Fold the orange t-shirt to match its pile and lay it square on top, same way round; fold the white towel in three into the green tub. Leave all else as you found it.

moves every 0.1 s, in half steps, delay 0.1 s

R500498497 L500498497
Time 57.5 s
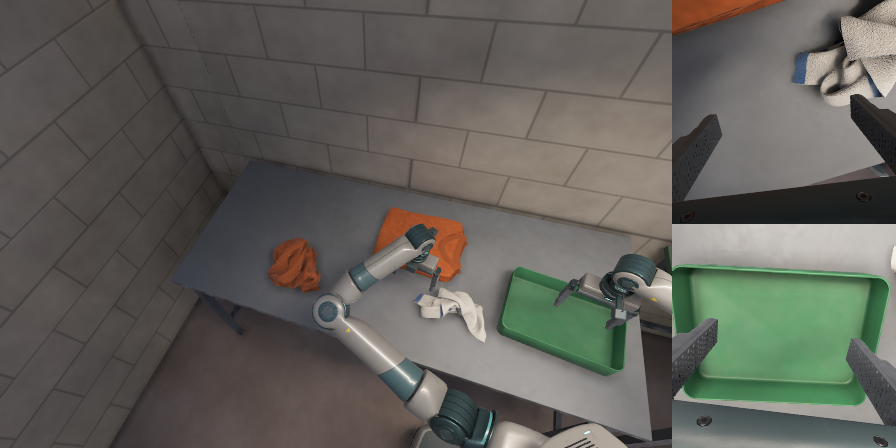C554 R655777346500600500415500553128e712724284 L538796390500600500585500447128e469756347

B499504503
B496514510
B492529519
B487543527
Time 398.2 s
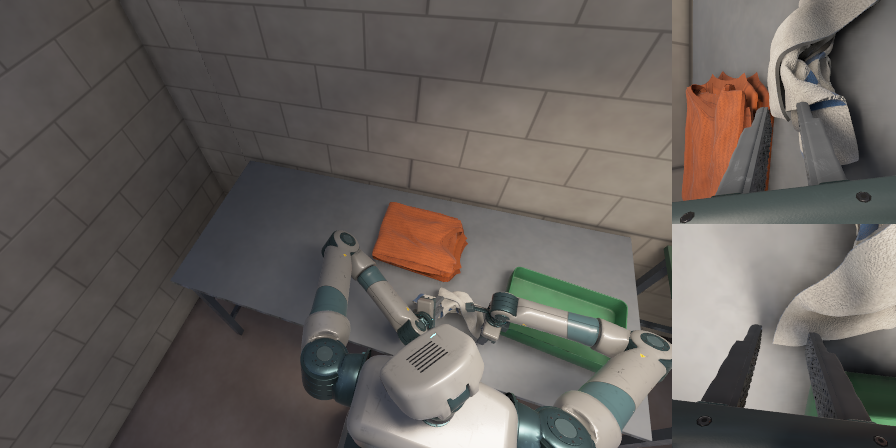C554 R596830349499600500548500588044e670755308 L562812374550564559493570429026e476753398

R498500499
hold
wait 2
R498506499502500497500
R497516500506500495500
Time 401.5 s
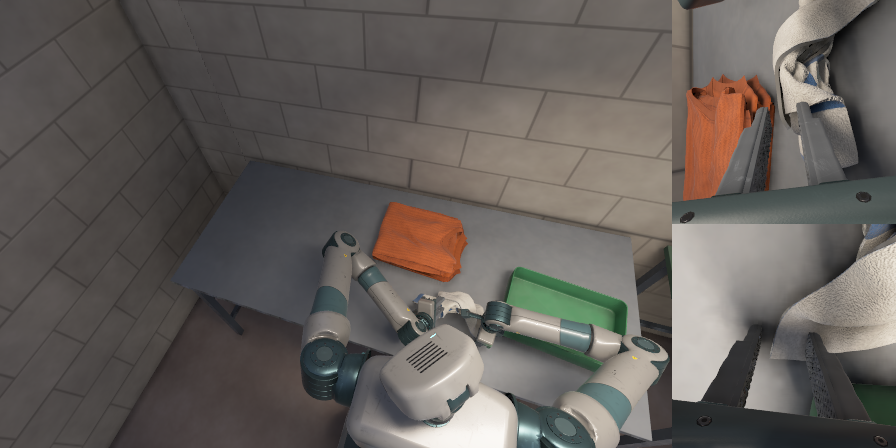C554 R595838349504600506548493587044e668760307 L562813374550564559493571430026e477753398

R502502504501502498493
R503502507
R506502509504502498491
R504502508504500498493
R504502508504500498491
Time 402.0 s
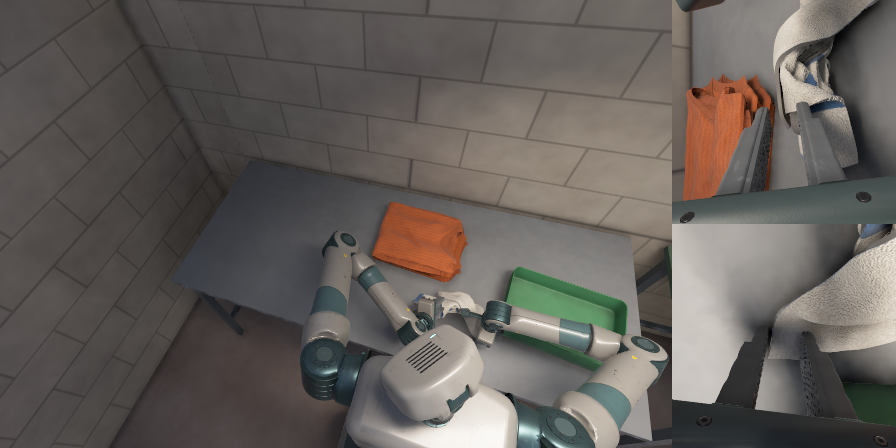C554 R596838351505600507549491587029e668760308 L562813374550564559493571430026e477753398

R504502508505500496500
R503502507505500496496
R503502507507500497500
R504502505508500496495
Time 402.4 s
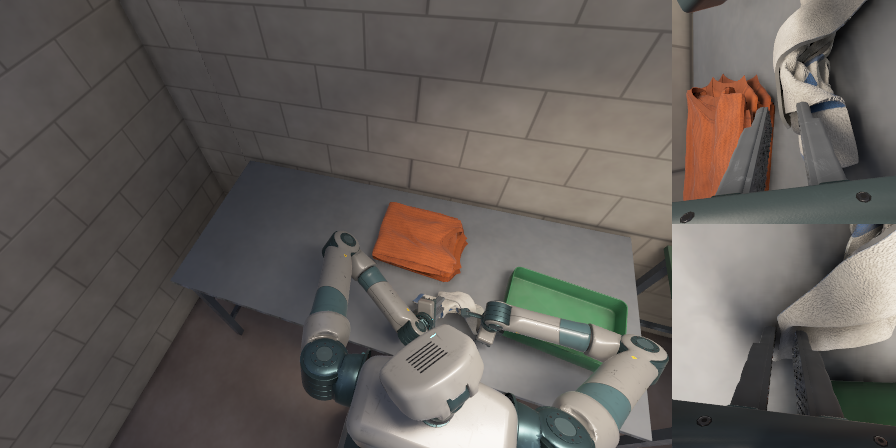C554 R597838352506599510548488587018e667760308 L562813374550564559493571430026e477753398

R506502509511500495500
R506502509513500492494
R506500509512500494500
R504500505509500494497
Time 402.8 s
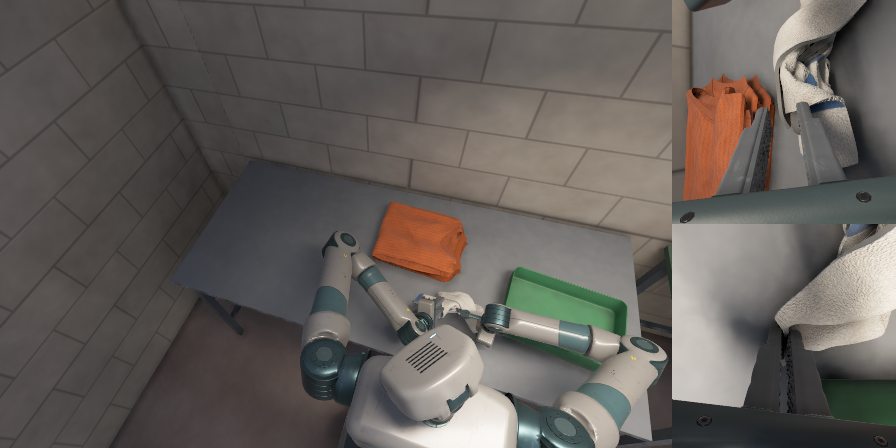C554 R597838353509598515548482586007e667761307 L562813374550564559493571430026e477753398

R503502502
hold
hold
R500504500500500500497
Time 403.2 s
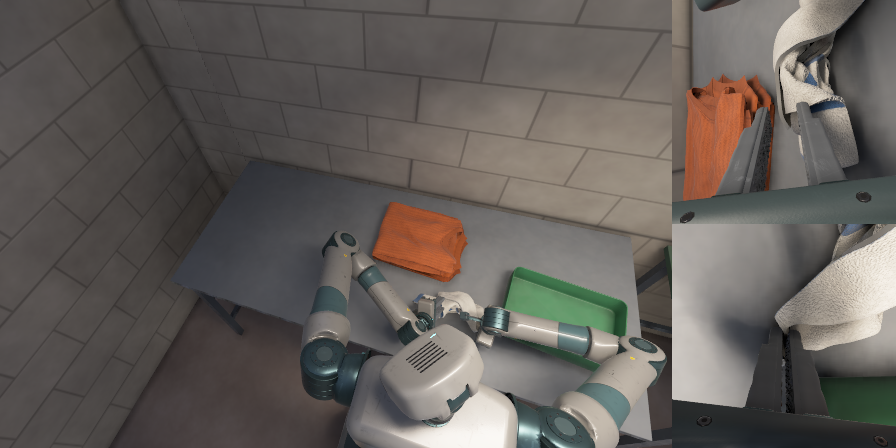C554 R598838354510598518547479586005e667761307 L562813374550564559493571430026e477753398

hold
hold
R500502500
hold
hold
R500504500
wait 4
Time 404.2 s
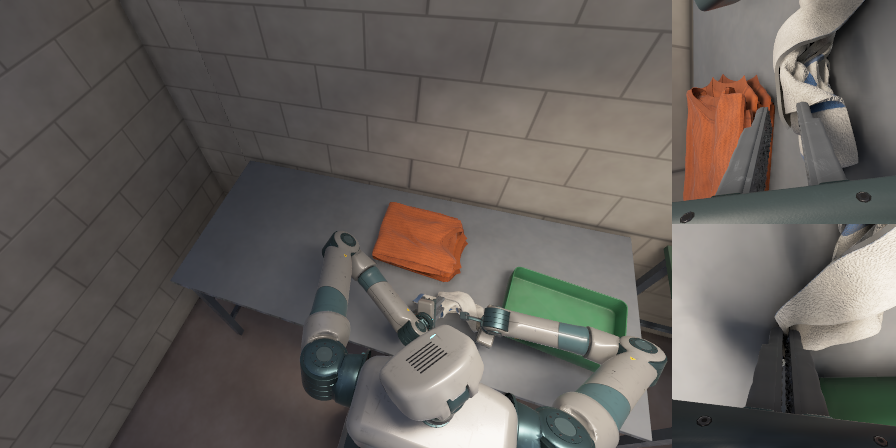C554 R598838354510598518547479586004e667761307 L562813373550564559493571430026e477753398

R500498500 L496492499497500498500e492488504
R501494498499500502500 L494486501493502495500e480478508
R501484498497500505500 L490474500491504491500
R500472497494500508500 L486466500486506488500
R498458499493498510500 L480458501482510485500
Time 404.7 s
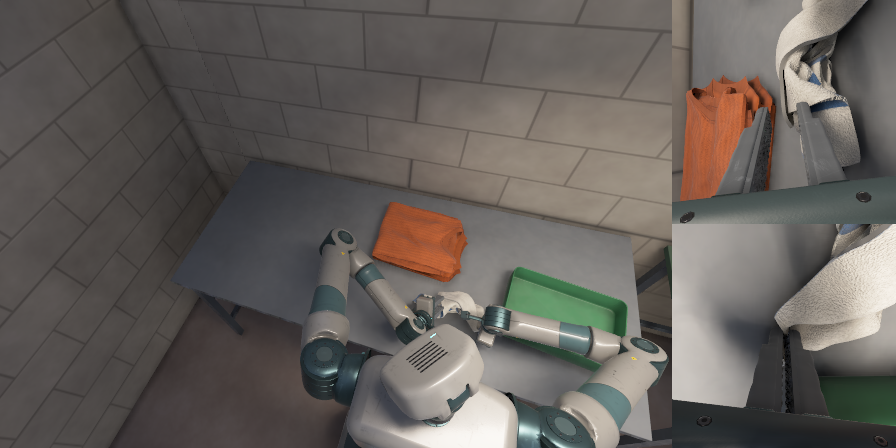C554 R598836354508598516548482586004e668760307 L561809374554565555494567426026e473749400

R496448499493498510500 L476456503477510484503
R494438505494496508500 L471456507474512482500
R490432508494494508500 L467460509474512482500
R488424511494494508500 L466462510473512479500
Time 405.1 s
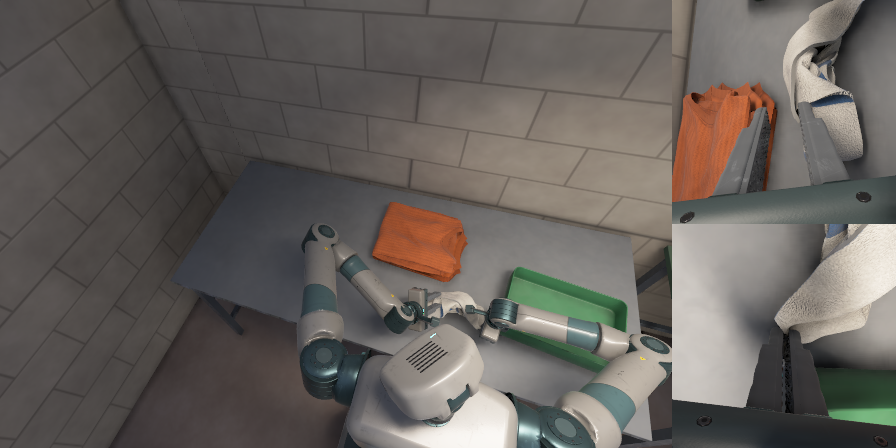C554 R598828354503599514547486587004e670755307 L557804375561566544495559419029e456742401

R484420513496494509500 L465462512473512479504e353440483
R482416515496494509500 L464464514473512479500
R481414516496492509500 L462466515472514480500
R480412518494492508500 L464468514472514480500
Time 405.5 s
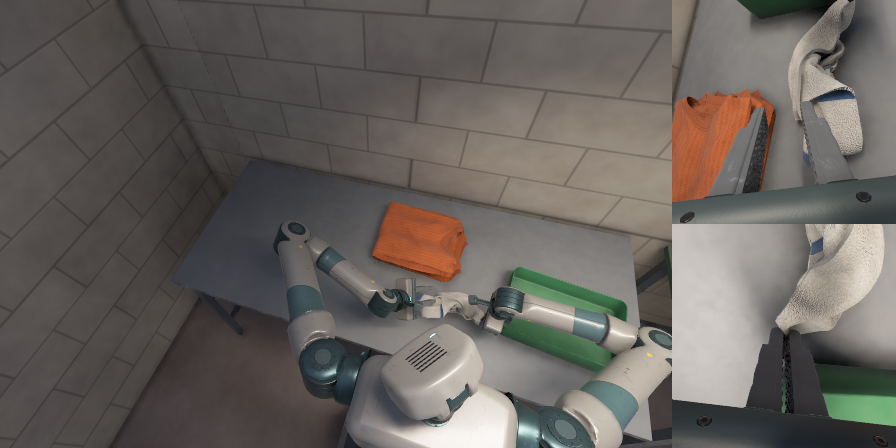C554 R595816357498599512545490589004e671748310 L552799377570564531496547412033e434733398

R480410518494492508500e497446532 L466470513473512479503
R480408518495494507500 L470472511475512480500
R483408517497494508500 L474472509477512481500
R485408514498494506500 L478474507479510485500
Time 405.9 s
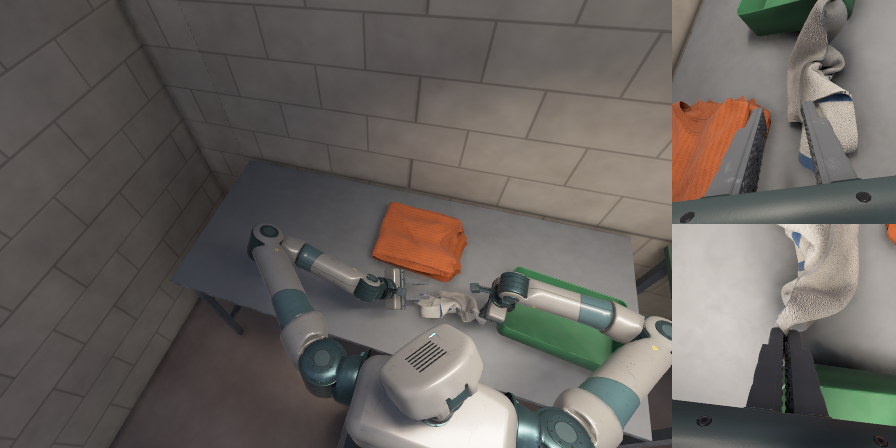C554 R592801360493599509541495591004e671740314 L547794379579559516494534406036e418727391

R488408514 L480474503482508487500
R488408514498496503500 L482476505487506491500
R488406514498496503500 L482478505489506492503
R488404514498496503500 L482478505489504492500
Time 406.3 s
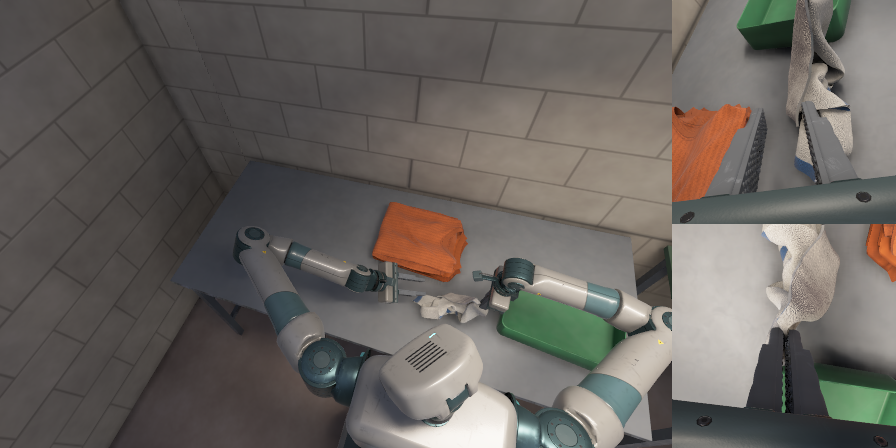C554 R590787363491599508539496592004e671732318 L544791380582556509492527404039e411723387

R488404514 L483478503490504490500
R489402512499496502500 L483478503489504492500
R489402512499496502500e492438521 L484478501491506491500
R489400512499496502500 L486478502490506493500
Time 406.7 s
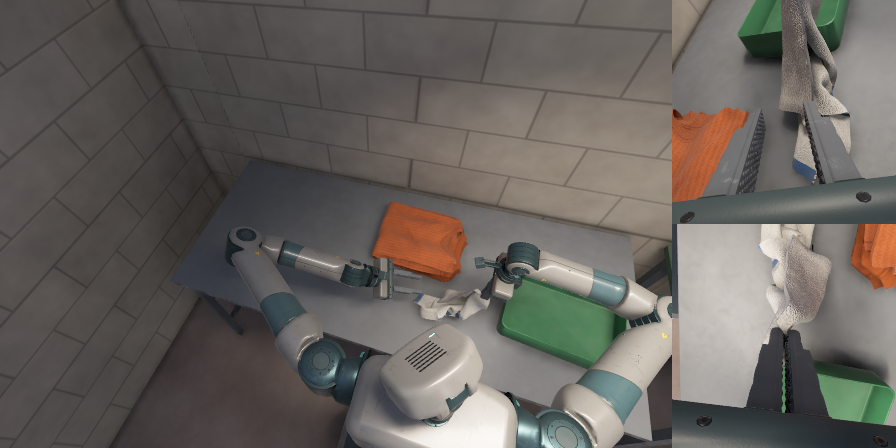C554 R588772365490599507538497593004e669724322 L541788381585552504491522403039e407719385

R491400513498496503500 L486482502490506493503
R489398512 L488482504489504492500
R489396512499496504500 L489482502489504492500
R489394512500496503500 L490484500489504492500
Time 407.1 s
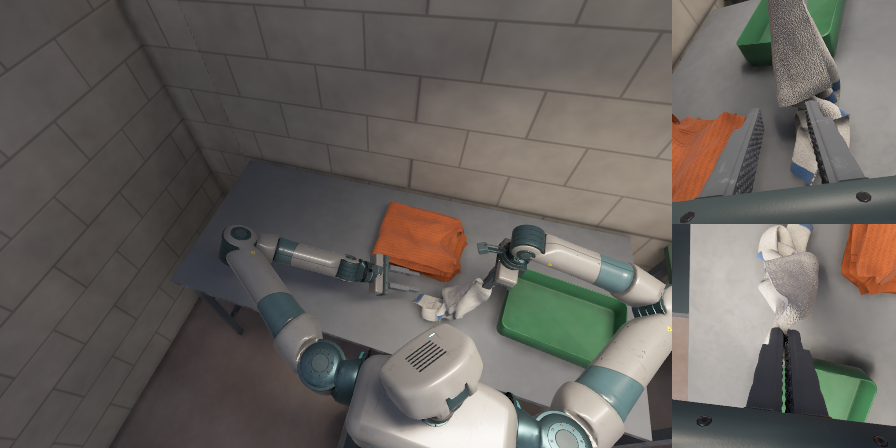C554 R587757367489599506536499593004e667714325 L540785382587549499489517402042e404715383

R490394510500496503500 L490482500490504490500
R490392510499496502500e480426515 L492486497489506492500
R490394510499496502500e485412504 L494486498490506493500
R491398509499496502500e484414501 L497488498490506493500
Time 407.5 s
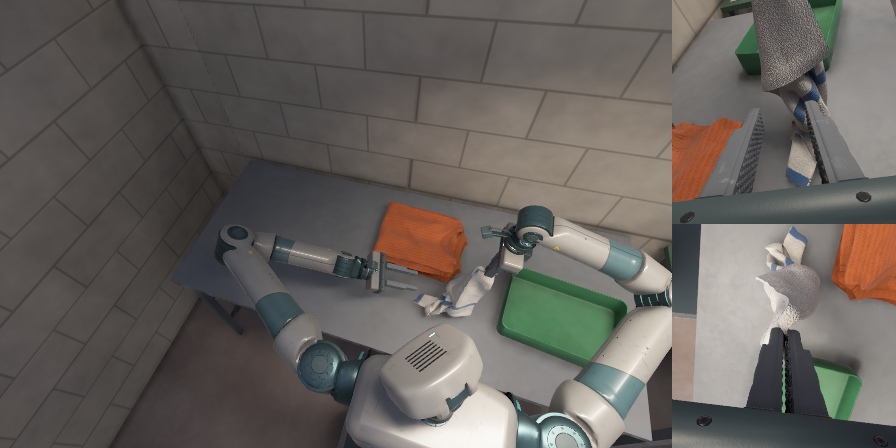C554 R586743369488599505535499594004e664704327 L538783382589545494487512402042e404712382

R494410508500496503500e486430500 L500490497492504494500
R497426505 L501492496493502495500
R498444503 L500494497495502497500
R497466500
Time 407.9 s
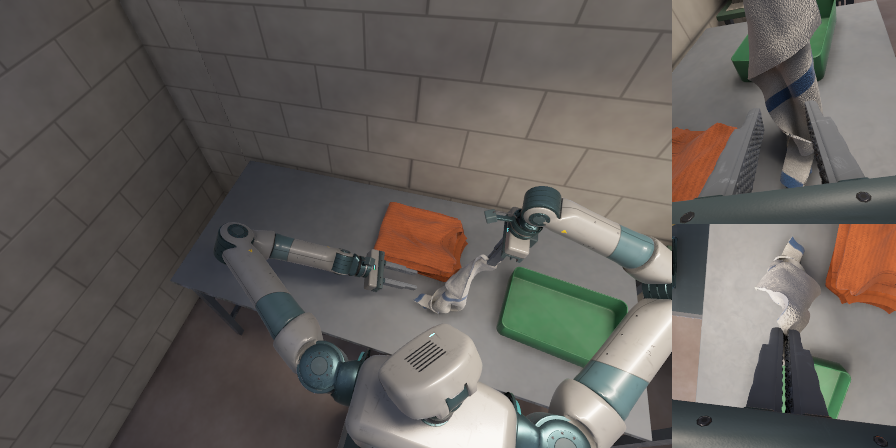C554 R585731371486599505533500594004e662694327 L538782382590543491486509401042e404711382

R498482499
hold
hold
hold
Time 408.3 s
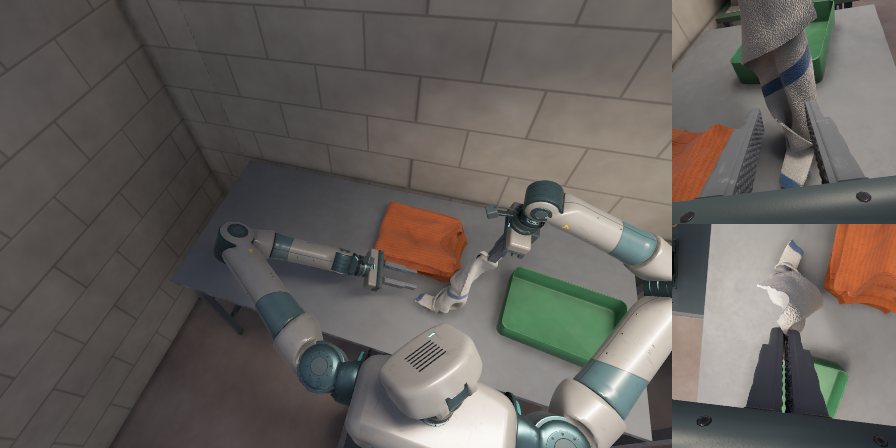C554 R584729371486599505533500594004e662693327 L538782382590542490486508401042e404710382

hold
hold
hold
L502498497
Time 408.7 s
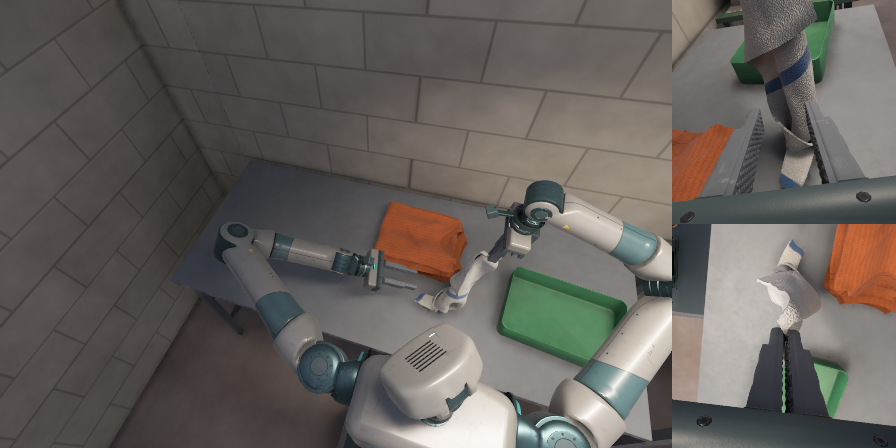C554 R584729371486599505533500594004e662693327 L538782382590542490486508401042e404710382

R504498498 L503500495
hold
hold
hold
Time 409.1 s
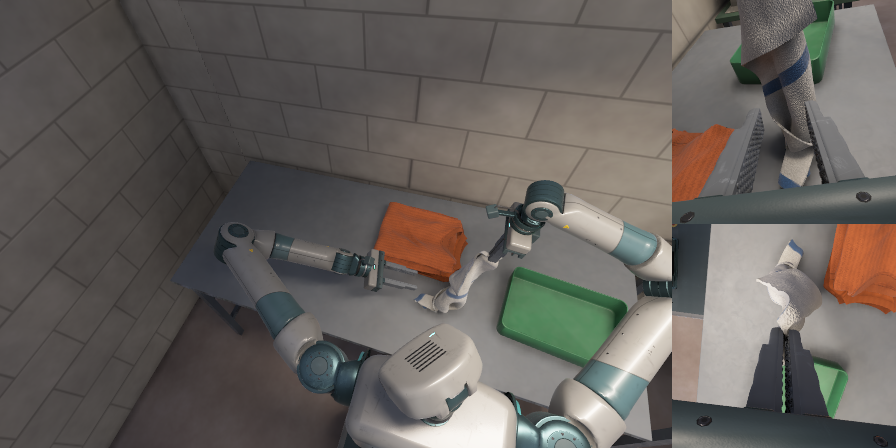C554 R585729371486599505533500594004e662693327 L538782382590542490486508401042e404711383

R501498496500498500500
hold
hold
hold
hold
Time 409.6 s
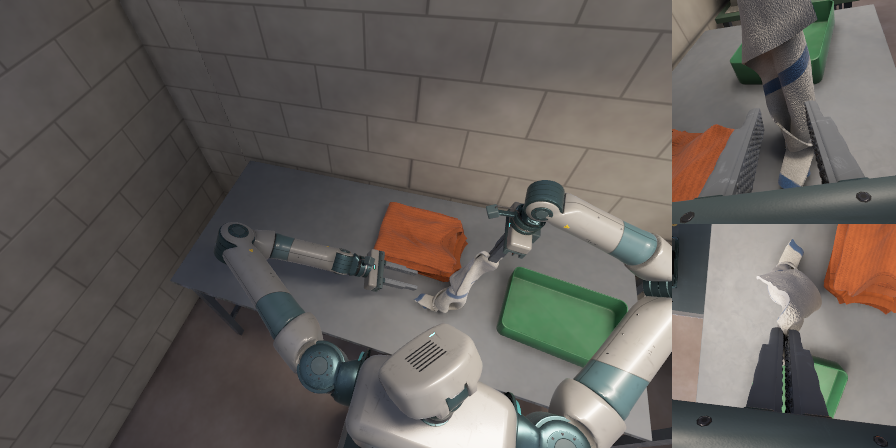C554 R585729371486599505533500595004e662693327 L538782382590542490486508401042e404711383

hold
hold
hold
hold
hold
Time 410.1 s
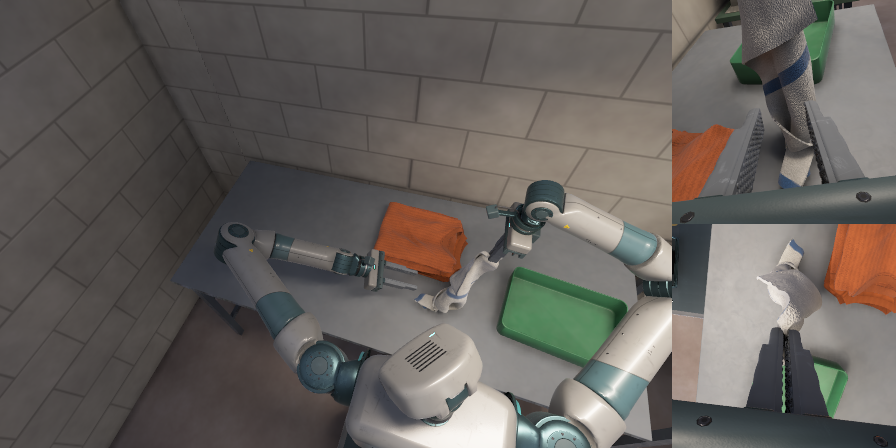C554 R585729371487599505532500595004e662693327 L538782382590542490486508401042e404711383

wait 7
R502498497500504500500 L501496498
R502498497500510500500 L503496500
R501498496500520500500 L504494501500498497500
R500500497500528500500 L506492502
R500500497500536500500 L506490502501498496500
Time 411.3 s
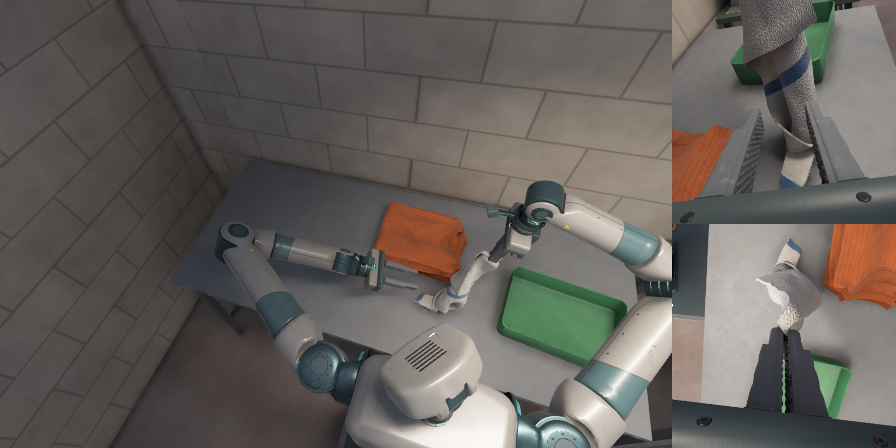C554 R585729371487599506540500592004e662692327 L539782382591541491486508401042e404712382

R500498497500544500500 L508490503501498496500
R501498496500548500500 L509488504499496494500
R501496496502550501500 L511488505
R501498498502552501500 L511486505498496496500
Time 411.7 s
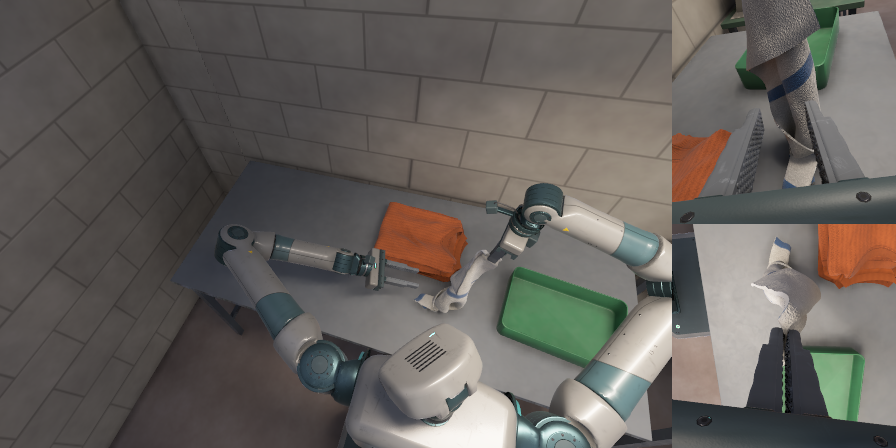C554 R585729371489599509560500580004e662690326 L540780383592539492488508401042e403714382

R501498498500552500500 L511486505
R501498498500552500500 L514486505499498494500
R500498497500550500500 L514486505499498494500
R501498496500550500500 L514486505499496494500
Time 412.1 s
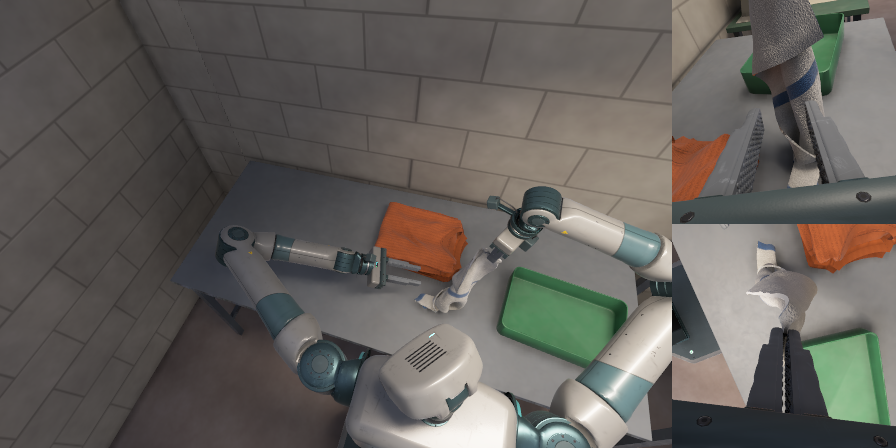C554 R585729371492599512581500558004e662687325 L542778384593537493489507401042e404715382

R501498496500550500500e496478495 L513484506499496494500
R502498497500552500500 L514484505
R501496498500552500500 L514484505501496496500
R501498498500552500500 L514484505501496496500
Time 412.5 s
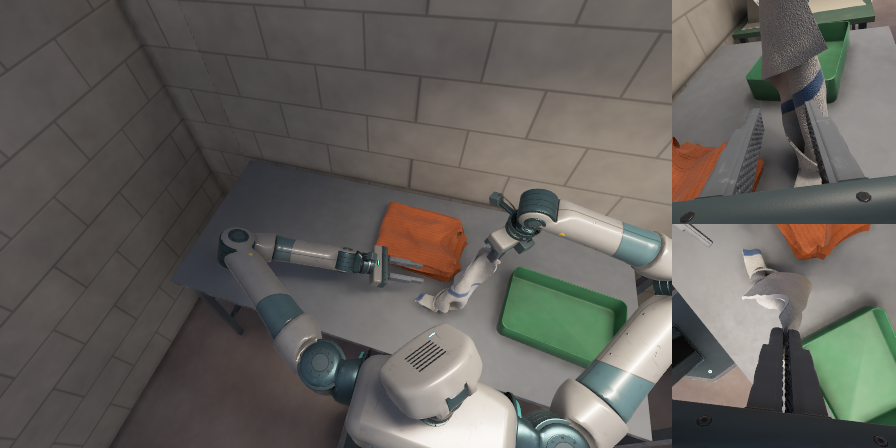C554 R585729371495599513592500538004e661684324 L544776385594535494491507401042e404717382

R501498498500550500500 L515482506499496494500
R501498498500550500500 L515482506
R501498496500550500500 L518482505499498494500
R501498496500552500500 L519482504499498494500
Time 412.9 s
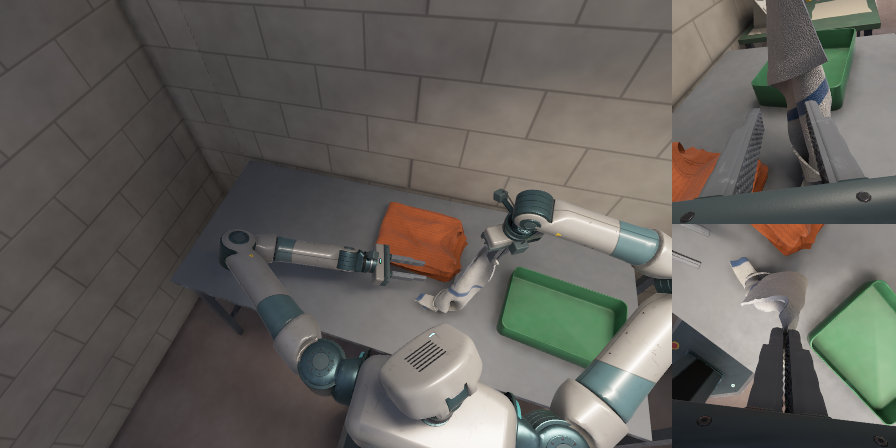C554 R585729371499599514600500509003e660681324 L546774387595532496493507400042e404719382

R502498497500552500500 L519482504499496494500
R502498497501552498500 L518480505
R500498497501550498500 L518480505499496494500
R500498497501550498500 L521480505
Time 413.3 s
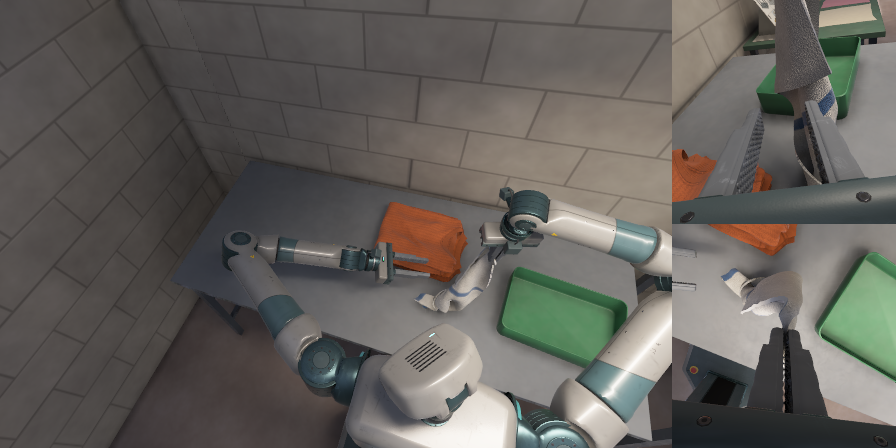C554 R585729371503599513598499482003e658678325 L549771388595530497495507400042e405722383

R500498497500550500500 L521480505499496494500
R502498497500546500500 L521480505
R502498497500542500500e490482500 L519482504501498496500
R501498496500534500500 L516486501500498497500
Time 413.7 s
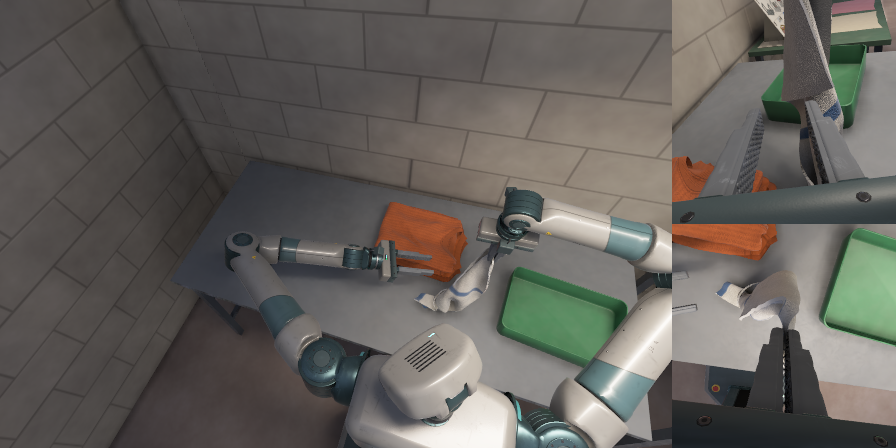C554 R585729371506599512592499462003e656675325 L552769389596528498496506400042e406725384

R500498497502526501500 L512490501500498497500
L507492500
hold
R502498497
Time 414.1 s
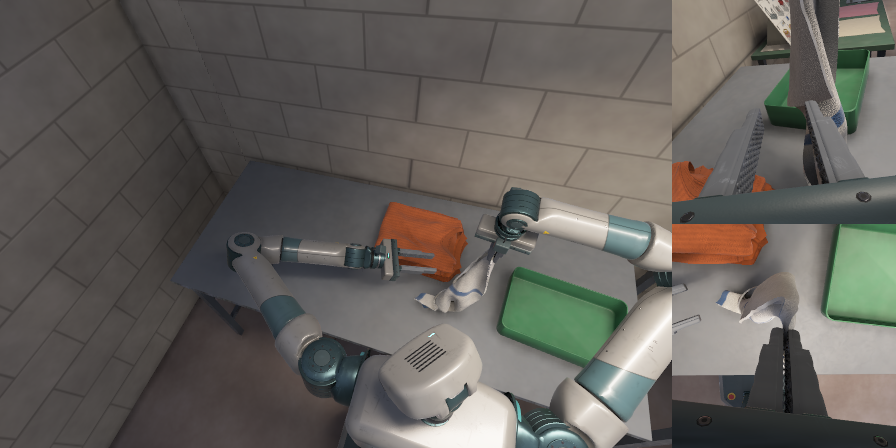C554 R585729371507599512588500452003e655674325 L553768390596527499497506400042e407726384

hold
hold
hold
hold
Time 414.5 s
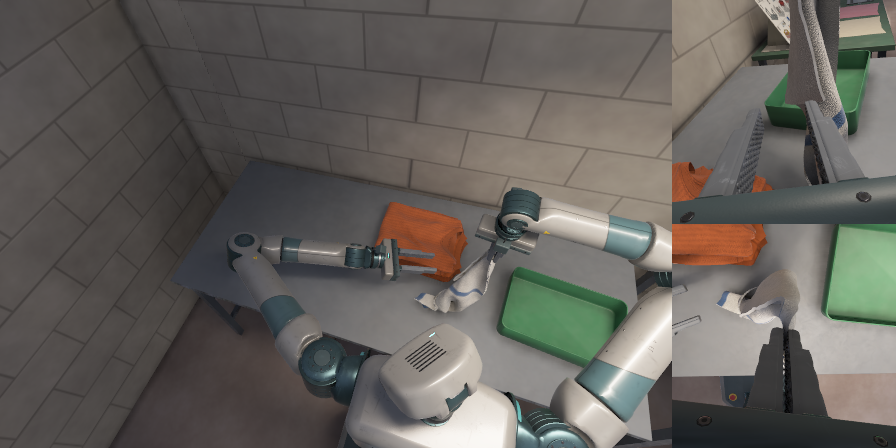C554 R585729371507599512587500452003e655674325 L553768390596527499497506400042e407726384

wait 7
L504498488500498500500
L507498480500496500500
L510500468499490502500
L514500459497486500496
L520502451496482502500
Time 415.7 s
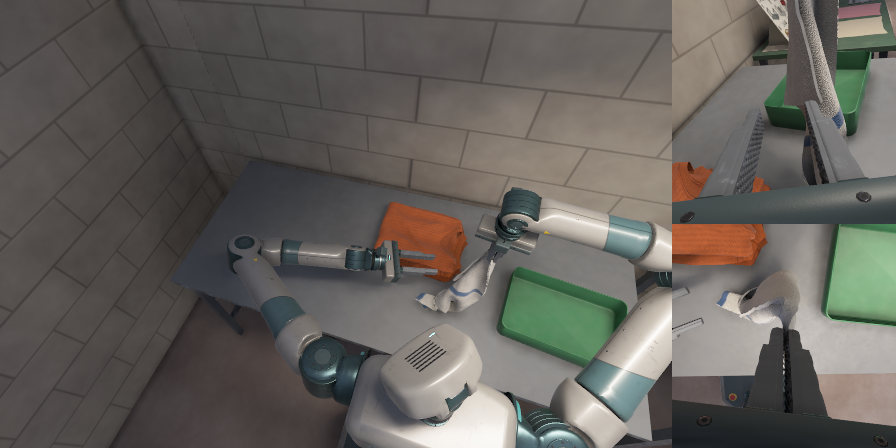C554 R585729371507599512588500452003e655674325 L554768386596527502501505400038e406733383

L527502451494478501497
L533504457494476501500
L538504463494474501497
L541506473494476501500
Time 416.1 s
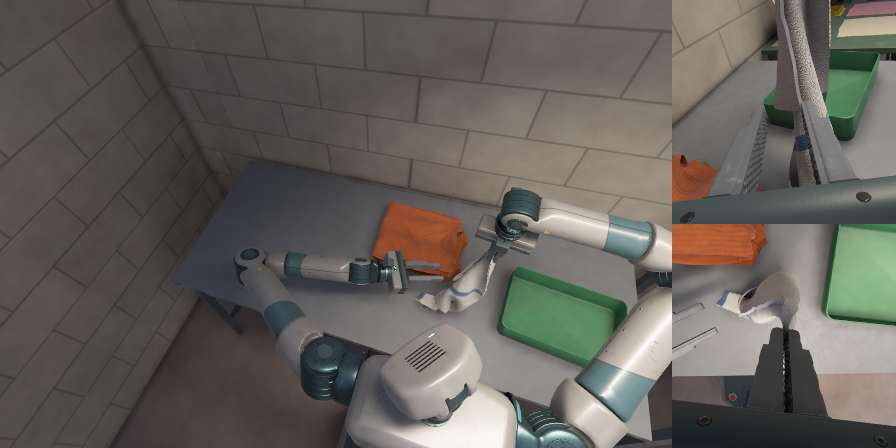C554 R585729371507599512587500452003e655674325 L559769380595529512512503401032e411749381

L547506479496478499500
L552510488497484500500
L558512497
L559514507
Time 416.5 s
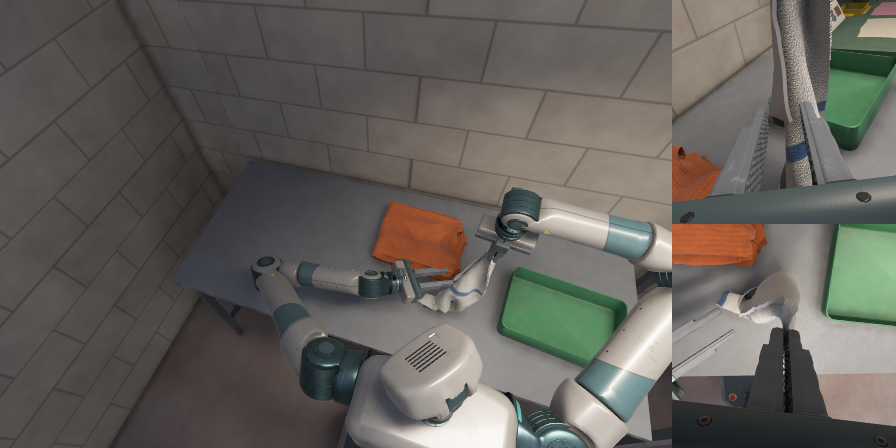C554 R585729371507599512587500452003e655674325 L566770377593529521522501402032e421761383

L556516515500498500500
L547514516e547512516
L537512514
L523506509
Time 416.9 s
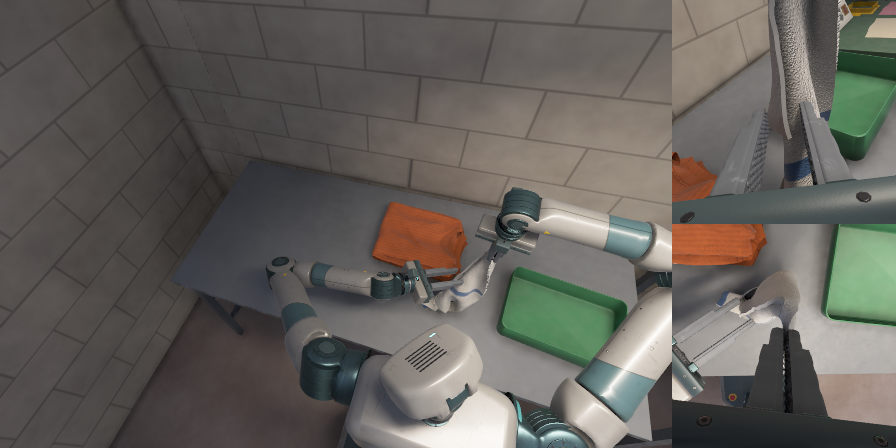C554 R585729371507599512588500452003e655673325 L574773380593529521522500403032e429764385

hold
hold
hold
hold
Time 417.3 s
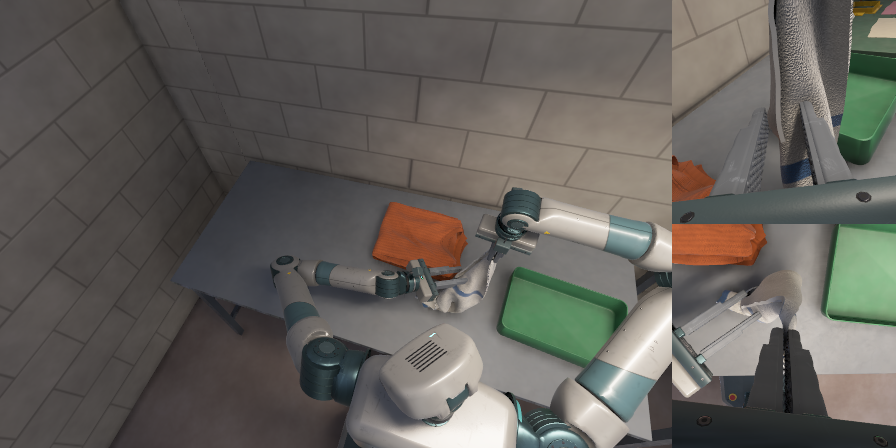C554 R585729371507599512587500452003e655673325 L575773381593529521522500403032e431764385

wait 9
L500498500500500500492
L500498503
L504500505500500500492
L507500507
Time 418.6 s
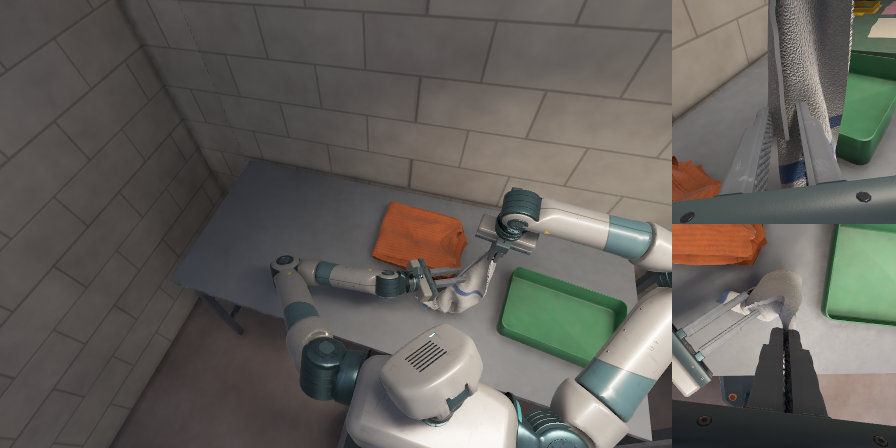C554 R585729371507599512588500452003e655674325 L576773381593529521522500403017e431764386

L513502506500500500497
L515502503
L512502501
hold
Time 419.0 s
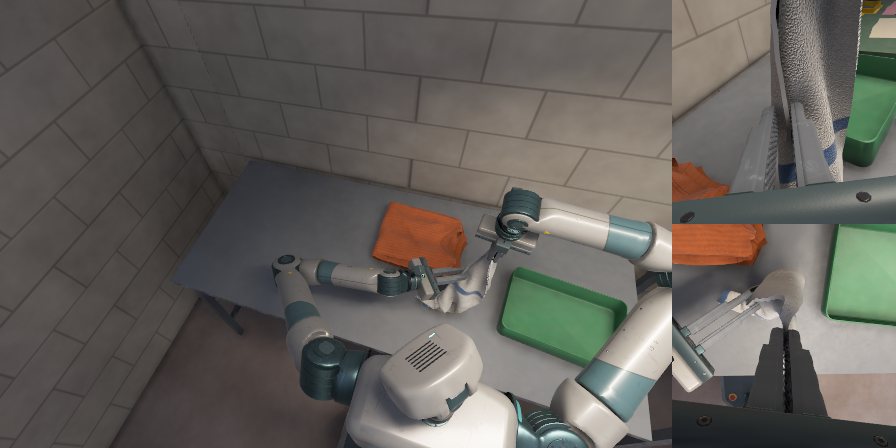C554 R585729371507599512587500452003e655673325 L577774382593529521522500402014e433764386

L503500500
hold
L501498498500500500494
hold
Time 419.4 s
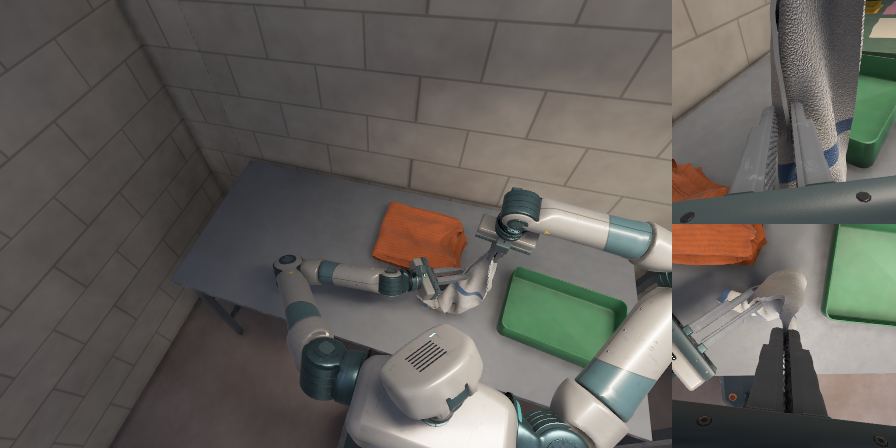C554 R585729371507599512588500452003e655673325 L578774382593529521522500403007e433765386

L500498497500500500497
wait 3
L500498497502500501497
hold
hold
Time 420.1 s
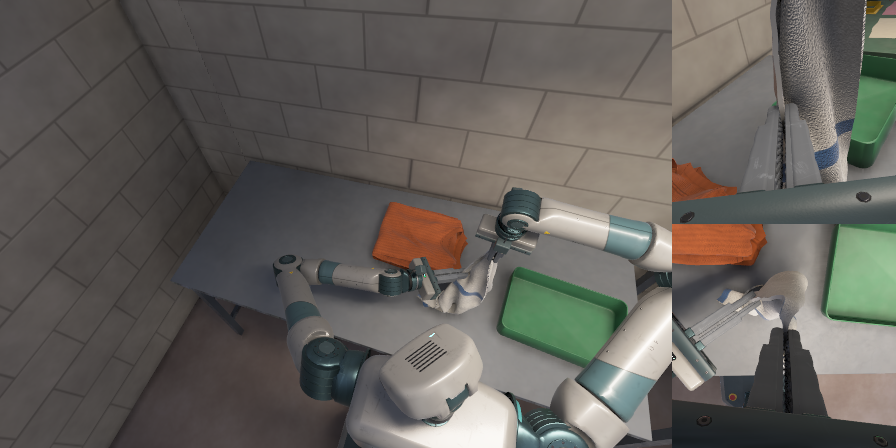C554 R585729371507599512587500452003e655673325 L578774382593530521522500403004e433764386

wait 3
R500496497500496500500 L493494500502500501500
R500492497501490498500 L484490501501502506500
R498488499501482498500 L472482502502504511500
R498484499501474498500 L461474504503508517500
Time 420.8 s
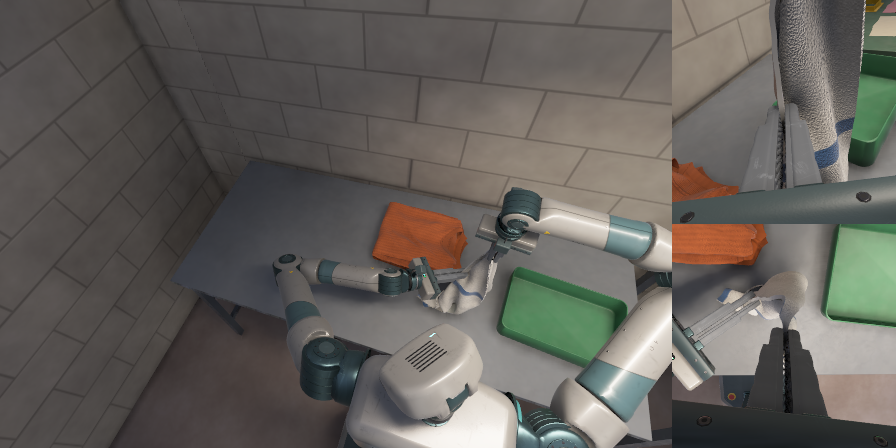C554 R585728371507599513589500455003e655673325 L576773383593531521522502402004e431761387

R497480500501464498500 L449464503504510522500
R497476500501456498500 L439456506503512527500
R496472502504452498500 L437448507504512529500
R496472502504450498500 L437444507504512532500
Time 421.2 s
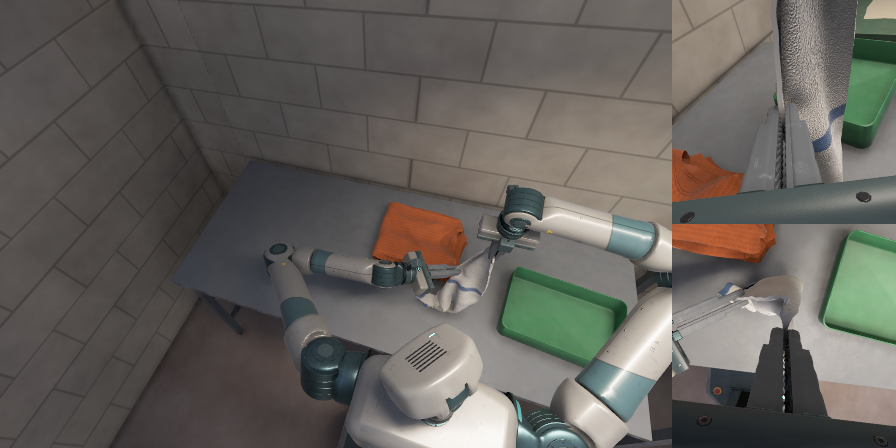C554 R585726371505599514596499471003e656674325 L569768384590540517517505402004e425744391

R496472502504450498500 L440440509504514532500e466336513
R497472500504448498500e502506501 L443436509504514532500e472338505
R499472502502448497500e504506498 L444432510504514532500
R499472502504448498500 L446428511504512532500
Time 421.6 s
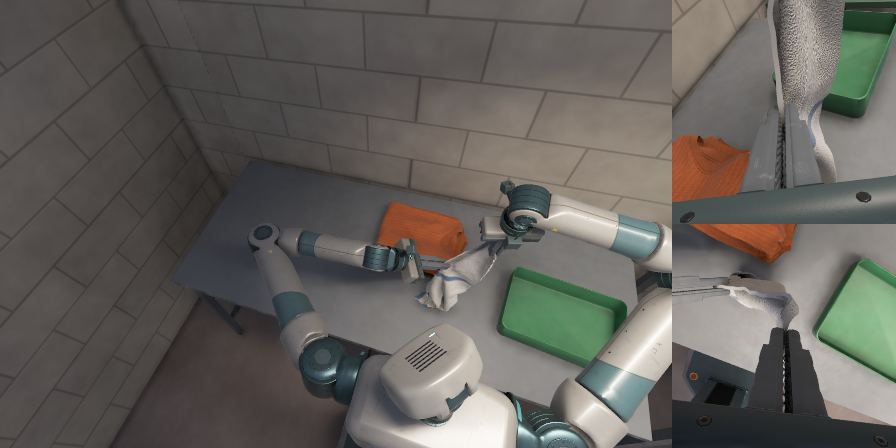C554 R584722372502599517600498497003e657675324 L560760386583554513509509401004e420720393

R499472502504450498500 L446424511504512532500
R499472502504450498500 L448420512504512532500
R499474502502450497500 L449416510503514534500
R497474500502448497500 L451414510503514534500
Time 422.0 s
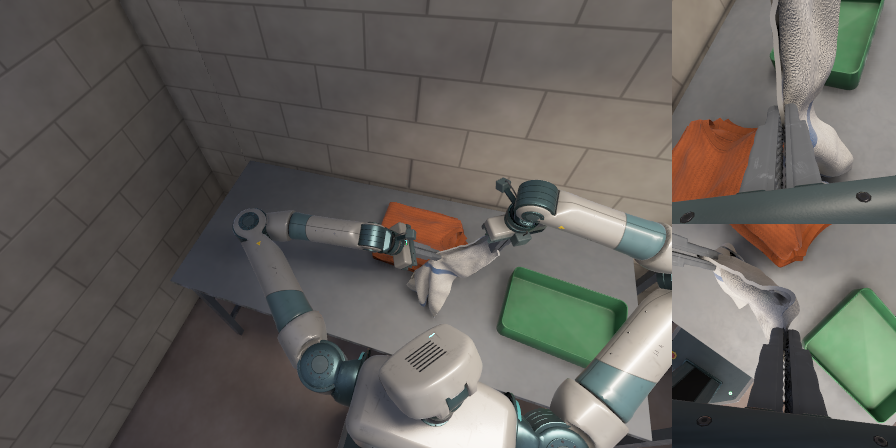C554 R584718373499598519597497523003e657676324 L552749388574567510501513401004e418702390

R496474502502448497500 L457412506503514531500
R496472502504448498500 L462412502503514531500
R499472502504450498500 L468414500503514531500e529422493
R499472502504450498500e503496495 L474416499504514532500
